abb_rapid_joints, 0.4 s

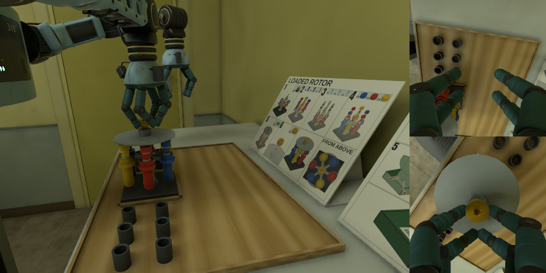R joints 96 37 -93 110 -85 89 -151, 428 -98 187, 0 0 -100, 73 68 0, 24, tips 19 -20 131, 19 20 131, -19 6 126, -19 -6 126. L joints 112 30 -109 87 -71 83 60, 517 127 228, 0 0 -100, 99 14 0, 44, tips 18 30 131, 19 -30 131, -19 -30 131, -19 30 131. Torso joints 700. Base. Camera 449 -638 301, 19 94 -28, 98 -21 -3
T_ROB_R: MoveAbsJ [96.5,37.3,-93.4,109.7,-85.2,88.6,-150.6], vmax, fine, tool0;
T_ROB_R: g_MoveTo 24.0;
T_ROB_R: Set_thumb [19.0,-20.3,130.5];
T_ROB_R: Set_index [18.6,19.9,130.6];
T_ROB_R: Set_middle [-18.6,6.3,126.3];
T_ROB_R: Set_ring [-18.6,-6.2,126.4];
T_ROB_L: MoveAbsJ [112.1,30.2,-109.4,86.6,-70.6,83.3,59.9], vmax, fine, tool0;
T_ROB_L: g_MoveTo 44.5;
T_ROB_L: Set_thumb [18.4,30.3,130.8];
T_ROB_L: Set_index [18.6,-30.3,131.0];
T_ROB_L: Set_middle [-18.6,-30.0,131.2];
T_ROB_L: Set_ring [-18.6,29.9,130.8];
Set_torso [699.9];
Set_base [0.0,0.0,0.0];

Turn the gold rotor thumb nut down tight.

T_ROB_R: MoveAbsJ [98.8,39.5,-95.5,114.3,-83.9,86.9,-91.2], vmax, fine, tool0;
T_ROB_R: g_MoveTo 9.3;
T_ROB_R: Set_thumb [19.0,-6.6,125.7];
T_ROB_R: Set_index [18.6,0.9,123.5];
T_ROB_R: Set_middle [-18.6,1.8,123.4];
T_ROB_R: Set_ring [-18.6,-1.7,123.5];
T_ROB_L: MoveAbsJ [112.1,30.2,-109.5,86.7,-70.7,83.2,60.0], vmax, fine, tool0;
T_ROB_L: Set_thumb [18.4,30.4,130.8];
T_ROB_L: Set_index [18.6,-30.2,130.8];
T_ROB_L: Set_middle [-18.6,-30.3,130.6];
T_ROB_L: Set_ring [-18.6,30.2,130.7];
Set_torso [700.8];
